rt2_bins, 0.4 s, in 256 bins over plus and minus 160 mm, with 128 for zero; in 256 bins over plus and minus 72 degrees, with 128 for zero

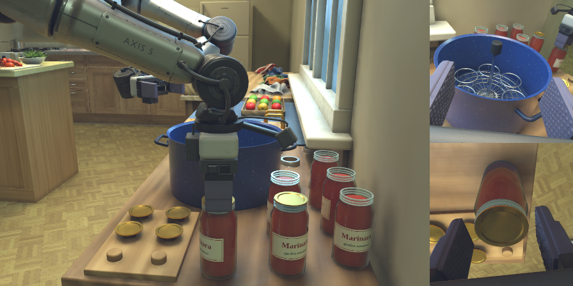R 468 -518 137, 0 0 -100, 13 -99 0, 64. L 274 -55 229, 82 -57 0, -57 -82 0, 86. Base. Camera 535 -1065 378, -13 95 -28, 99 13 0

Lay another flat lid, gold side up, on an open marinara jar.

0 92 153 146 128 128 128 83 128 128 128 128 128 128 22 128 128 128
